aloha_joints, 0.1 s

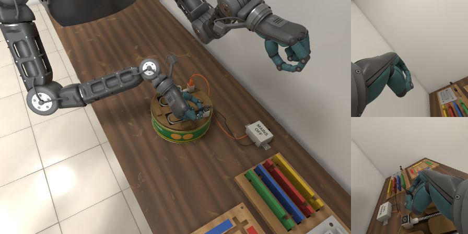R joints 28 14 -63 105 -24 -67 132, 537 93 147, 52 69 -51, 80 -60 1, 2, tips 19 34 106, 19 57 107, 6 46 62, -10 43 56. L joints 50 12 -23 99 -4 -70 24, 723 167 425, 64 9 -76, -77 1 -64, 0, tips 17 -41 103, 20 -51 106, 7 -44 66, -10 -42 58. Torso joints 397. Base. Camera 907 -322 826, -48 38 -79, 60 80 3
[0.868, 0.212, -0.403, 1.720, -0.072, -1.230, 0.421, 0.00, 0.017, -0.041, 0.103, 0.020, -0.051, 0.106, 0.007, -0.044, 0.066, -0.010, -0.042, 0.058, 0.481, 0.243, -1.099, 1.835, -0.425, -1.163, 2.297, 0.02, 0.019, 0.034, 0.106, 0.019, 0.057, 0.107, 0.006, 0.046, 0.062, -0.010, 0.043, 0.056, 0.397, 0.000, 0.000, 0.000]

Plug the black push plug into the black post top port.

[0.868, 0.212, -0.403, 1.720, -0.073, -1.229, 0.421, 0.00, 0.019, -0.050, 0.098, 0.023, -0.042, 0.101, 0.007, -0.044, 0.063, -0.010, -0.043, 0.056, 0.453, 0.224, -1.107, 1.824, -0.492, -1.138, 2.356, 0.00, 0.019, 0.039, 0.104, 0.020, 0.052, 0.104, 0.006, 0.046, 0.062, -0.010, 0.042, 0.056, 0.397, 0.000, 0.000, 0.000]
